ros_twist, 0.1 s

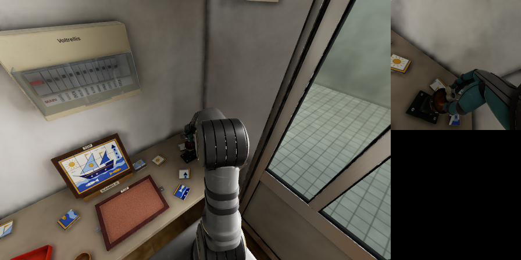R 484 -193 137, 0 0 -100, 97 -23 0, 33, tips 13 16 105, 20 62 105, 5 62 105. Base. Camera 8 110 699, 61 -43 -67, -58 -82 0

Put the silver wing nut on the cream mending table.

twist: {linear: {x: 0.000, y: 0.000, z: 0.000}, angular: {x: 0.00, y: 0.00, z: 0.00}}
gripper: {position: 0.033}
thumb: {thumb_x: 0.000, thumb_y: 0.000, thumb_z: 0.000}
index: {index_x: 0.000, index_y: 0.000, index_z: 0.000}
middle: {middle_x: 0.000, middle_y: 0.000, middle_z: 0.000}
cmd_vel: {linear: {x: 0.000, y: 0.000}, angular: {z: 0.00}}
